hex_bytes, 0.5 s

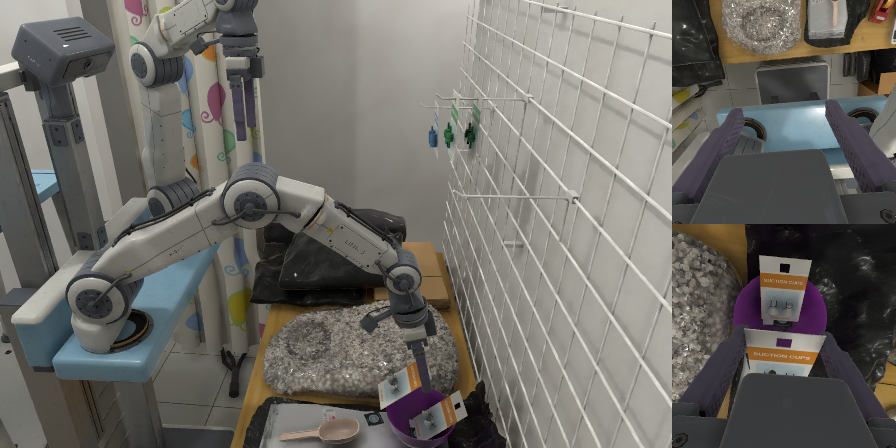R 173 726 779, 23 97 0, 2 0 -100, 69. L -177 284 985, 0 100 0, -6 0 -100, 80. Camera 918, 0 45 89, 100 0 0

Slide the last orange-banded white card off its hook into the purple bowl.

8127F982A8008008002FE800800800800800800000
